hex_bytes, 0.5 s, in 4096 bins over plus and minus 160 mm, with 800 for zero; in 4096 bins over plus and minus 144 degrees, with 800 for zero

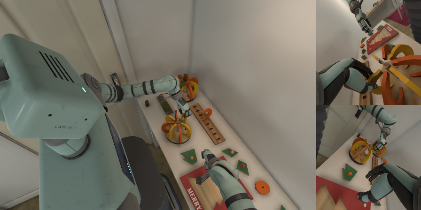R 138 784 244, 0 100 0, -7 0 100, 42, tips 13 12 105, 18 66 105, 3 67 105. L 65 809 523, 1 100 -1, -72 1 69, 16, tips 12 -25 105, 20 -53 105, 6 -53 106. Base. Camera 936, -8 80 59, 100 10 0

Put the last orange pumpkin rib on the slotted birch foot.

8008008008008008007A980080080080080080080080080079F7B3718800801815CC7800800800800800800800800800800800800
